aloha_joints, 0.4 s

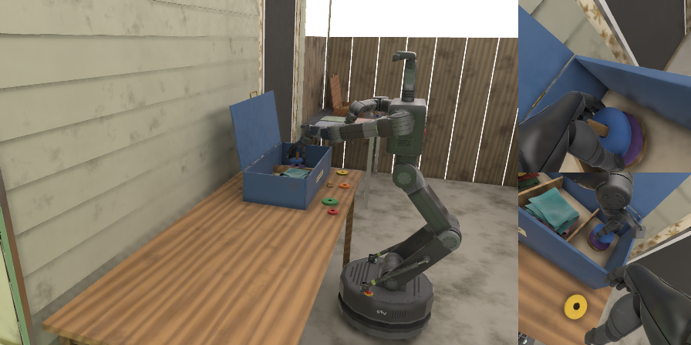R joints 85 67 -85 139 64 -84 73, 338 -220 977, -21 0 -98, 98 0 -21, 87, tips 15 -4 124, 21 98 125, 4 98 125, -12 98 122, -28 98 106. L joints 76 -14 -90 38 55 -49 39, 599 -162 864, 0 1 -100, -91 42 0, 86, tips 16 3 125, 21 -97 126, 4 -99 125, -12 -95 122, -28 -95 107. Torso joints 317. Base. Camera -21 2176 1572, 33 -89 -31, -94 -35 1
[1.322, -0.250, -1.576, 0.666, 0.960, -0.862, 0.679, 0.90, 0.016, 0.003, 0.125, 0.021, -0.097, 0.126, 0.004, -0.099, 0.125, -0.012, -0.095, 0.122, -0.028, -0.095, 0.107, 1.475, 1.161, -1.475, 2.426, 1.113, -1.468, 1.273, 0.91, 0.015, -0.004, 0.124, 0.021, 0.098, 0.125, 0.004, 0.098, 0.125, -0.012, 0.098, 0.122, -0.028, 0.098, 0.106, 0.317, 0.000, 0.000, 0.000]

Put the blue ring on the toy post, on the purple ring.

[1.305, -0.263, -1.586, 0.634, 0.959, -0.839, 0.670, 0.74, 0.016, -0.008, 0.126, 0.021, -0.090, 0.127, 0.004, -0.096, 0.125, -0.012, -0.094, 0.122, -0.028, -0.095, 0.107, 1.475, 1.161, -1.476, 2.426, 1.113, -1.468, 1.273, 0.90, 0.015, -0.004, 0.124, 0.021, 0.098, 0.125, 0.004, 0.098, 0.125, -0.012, 0.099, 0.122, -0.028, 0.098, 0.106, 0.317, 0.000, 0.000, 0.000]
